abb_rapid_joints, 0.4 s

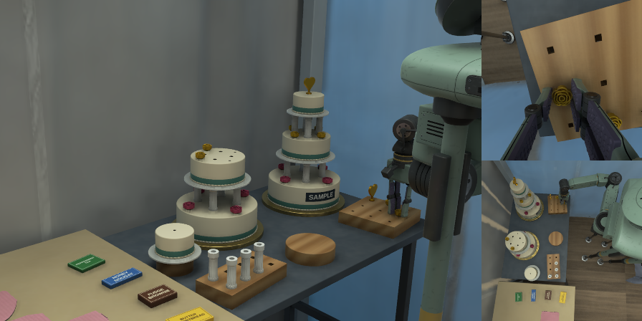R joints 97 92 -89 124 -88 90 -68, 552 -234 57, 0 0 -100, 100 8 0, 26. Torso joints 612. Base. Camera -648 1083 727, 81 -51 -30, -53 -85 2
MoveAbsJ [97.4,92.3,-89.1,123.8,-87.8,89.7,-68.4], vmax, fine, tool0;
g_MoveTo 25.6;
Set_torso [611.8];
Set_base [0.0,0.0,0.0];

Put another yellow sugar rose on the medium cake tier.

MoveAbsJ [97.2,93.8,-86.4,123.6,-85.0,91.0,-68.3], vmax, fine, tool0;
g_MoveTo 21.4;
